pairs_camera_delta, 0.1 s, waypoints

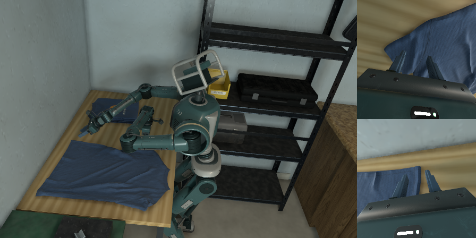R -615 89 1841, -83 48 26, -7 -57 82, 43. L -201 128 1810, -10 83 55, -5 54 -84, 53. Base. Camera 2025, 9 -83 -55

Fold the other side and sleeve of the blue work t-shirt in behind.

R: position x=+0 y=+0 z=+0 rotation rx=+0.1 ry=-0.4 rz=-0.2 | L: position x=+0 y=+1 z=+1 rotation rx=+0.2 ry=-0.6 rz=+0.1 | base forward=+0 left=+0 turn_left=+0.0
